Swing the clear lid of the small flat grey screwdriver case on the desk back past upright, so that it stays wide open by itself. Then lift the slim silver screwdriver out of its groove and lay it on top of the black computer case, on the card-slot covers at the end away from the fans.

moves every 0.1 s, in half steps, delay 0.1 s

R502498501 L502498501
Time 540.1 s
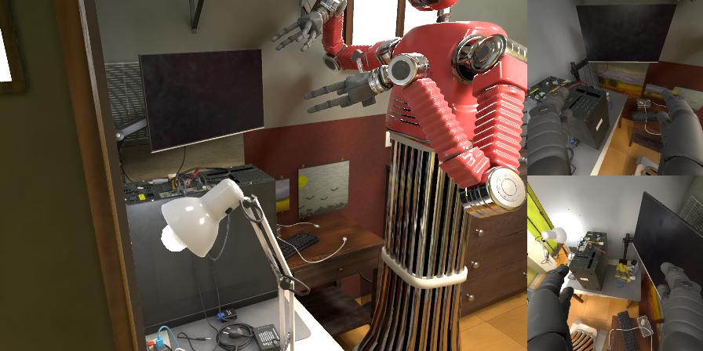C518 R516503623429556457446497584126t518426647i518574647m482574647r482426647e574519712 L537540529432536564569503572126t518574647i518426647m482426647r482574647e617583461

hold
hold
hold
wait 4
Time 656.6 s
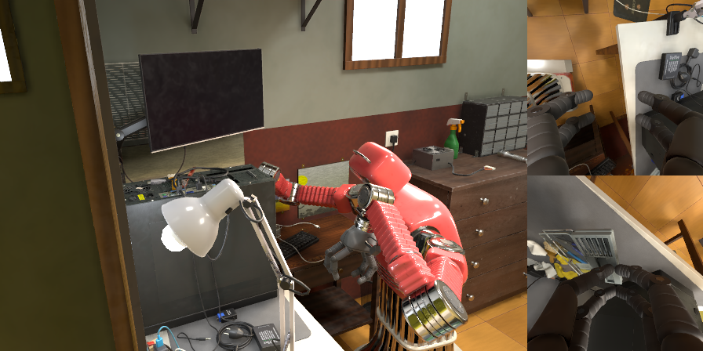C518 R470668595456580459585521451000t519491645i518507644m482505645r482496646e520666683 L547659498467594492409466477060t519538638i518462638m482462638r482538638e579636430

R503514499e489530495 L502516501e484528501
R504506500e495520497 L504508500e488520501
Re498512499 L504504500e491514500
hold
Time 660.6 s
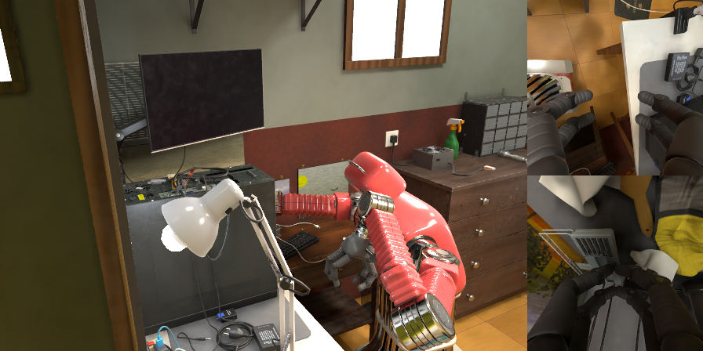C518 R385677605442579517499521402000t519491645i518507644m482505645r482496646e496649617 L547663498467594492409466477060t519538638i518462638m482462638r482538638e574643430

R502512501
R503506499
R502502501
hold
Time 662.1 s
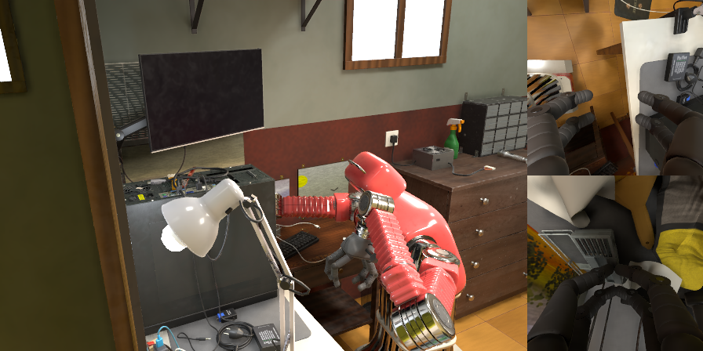C518 R385683605442579517499521402000t519491645i518507644m482505645r482496646e496654620 L547663498467594492409466477060t519538638i518462638m482462638r482538638e574643430

hold
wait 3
Rt500522487i500472482m500468478r500534476
Rt500514492i500481490m500478487r500523486
Rt500501498i500498498m500498497r500502496
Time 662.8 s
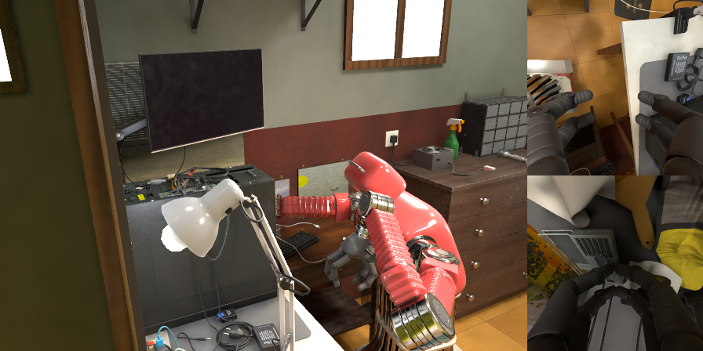C518 R385683605442579517499521402000t519491645i518507644m482505645r482496646e496653620 L547663498467594492409466477060t519538638i518462638m482462638r482538638e574643430

Rt500492501i500509502m500511501r500488500
Rt500491501i500511503m500511501r500487501
R502496501t500491502i500512504m500510502
Rt500496501i500505502
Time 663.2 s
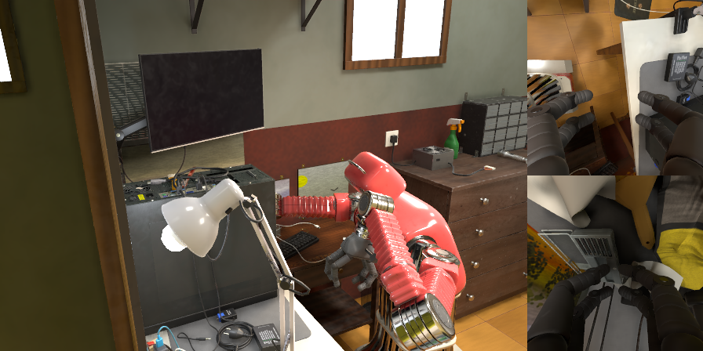C518 R385682606442579517499521402015t519484646i518515646m482514646r482486646e496653620 L547663498467594492409466477060t519538638i518462638m482462638r482538638e574643430

hold
Rt500501500
Rt500501500
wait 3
R502494501
R502492501
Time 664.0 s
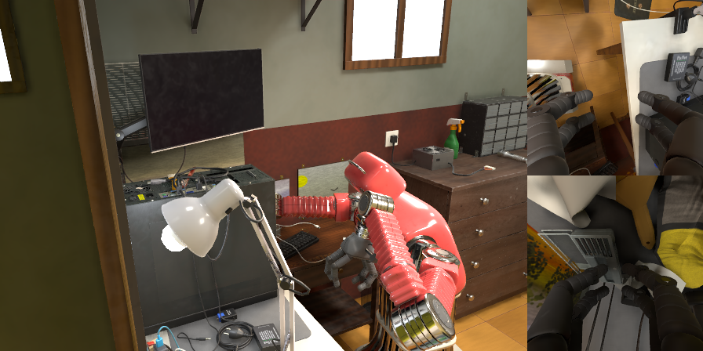C518 R385683606442579517499521402019t519483647i518518647m482517646r482483647e496653620 L547663498467594492409466477060t519538638i518462638m482462638r482538638e574643430

R503488499
R503482499
R504476500
R508472502
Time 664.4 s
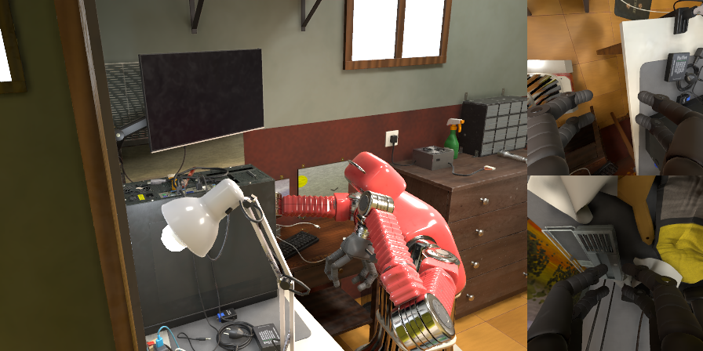C518 R385680606442579517499521402019t519483647i518518647m482517646r482483647e496652619 L547663498467594492409466477060t519538638i518462638m482462638r482538638e574643430

R514468503
R518466504e497490528
R514476503e497490519
hold
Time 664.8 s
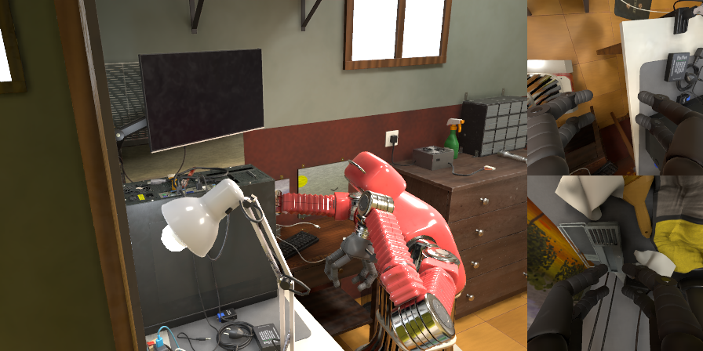C518 R388674606442579518499521402019t519483647i518518647m482517646r482483647e496650623 L547663498467594492409466477060t519538638i518462638m482462638r482538638e574643430

hold
hold
hold
R519488503498498499500t500499500i500501500m500502500r500498500
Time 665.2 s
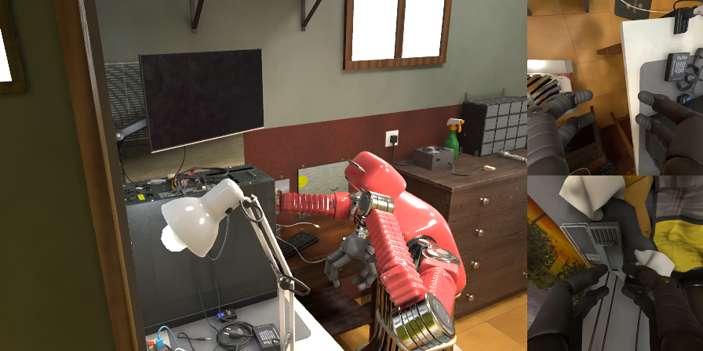C518 R388674606442580518499521402019t519483647i518518647m482517646r482483647e496650624 L547663498467594492409466477060t519538638i518462638m482462638r482538638e574643430

R538482505499498497500t500495500i500505500m500505500r500495500
R558476509497498496500t500492500i500508500m500508500r500492500
R575472506494496495500t500489500i500510500m500510500r500489500
R589476508491494491500t500489500i500511500m500512500r500488500
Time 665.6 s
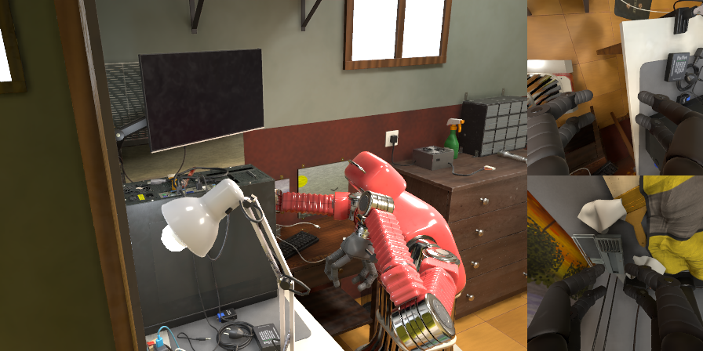C518 R397670606443581515501519402030t519477647i518523647m482523646r482477647e496653634 L547663498467594492409466477060t519538638i518462638m482462638r482538638e574643430

R597480507490492488500t500489500i500512500m500512500r500488500
R602482506488490488500t500489500i500512500m500512500r500488500
R599484507487490485500t500492500i500509500m500509500r500491500
R591486505489492486500e519502556
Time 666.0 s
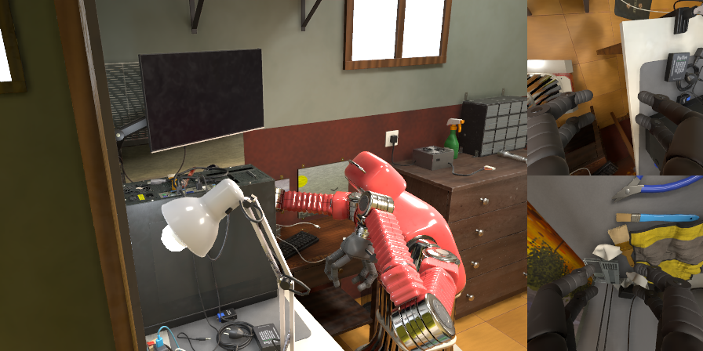C518 R418667608448585505509511401057t519463647i518536647m482536647r482464647e499658651 L547663498467594492409466477060t519538638i518462638m482462638r482538638e574643430

R581488502490492488500e520486554
R570488503490492488500e522482551
R559488502492494489500e520480541
R546492502493496492500e517482533
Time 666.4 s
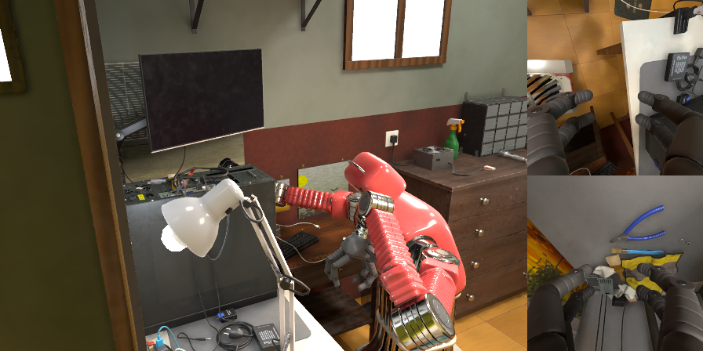C518 R435665608455589497515504401063t519460647i518540647m482540647r482460647e504657663 L547663498467594492409466477060t519538638i518462638m482462638r482538638e574643430

R537492502494496495500e515482528
R521494502497498496500e510488516
hold
hold
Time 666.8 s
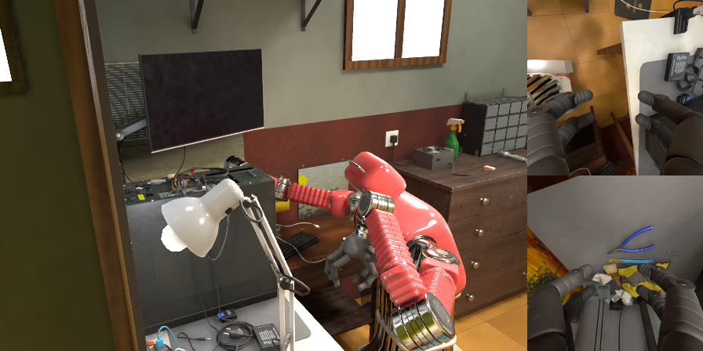C518 R441664608458591493517500401063t519460647i518540647m482540646r482460647e507654669 L547663498467594492409466477060t519538638i518462638m482462638r482538638e574643430

hold
hold
hold
hold
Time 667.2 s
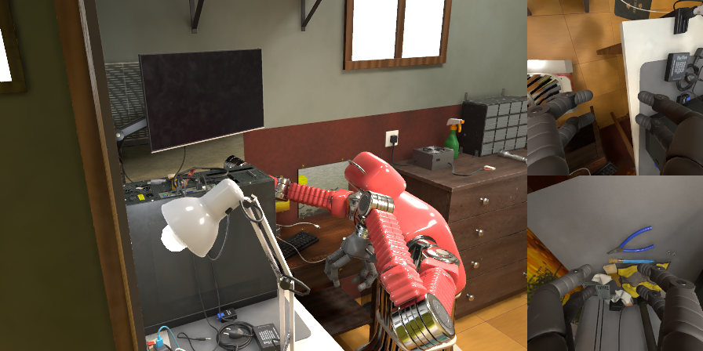C518 R441664608458591493517500401063t519460647i518540647m482540646r482460647e507654669 L547663498467594492409466477060t519538638i518462638m482462638r482538638e574643430

hold
hold
hold
hold
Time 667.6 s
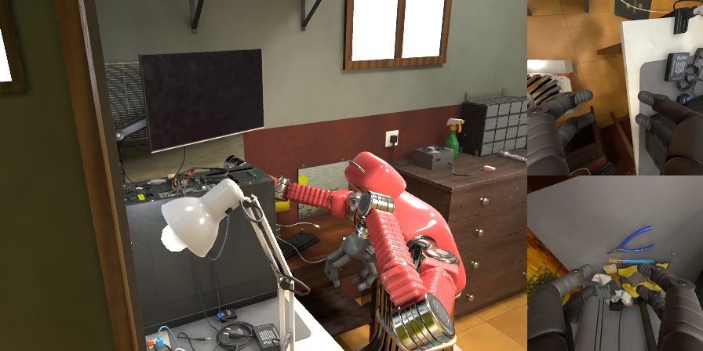C518 R441664608458591493517500401063t519460647i518540647m482540646r482460647e507654669 L547663498467594492409466477060t519538638i518462638m482462638r482538638e574643430

done
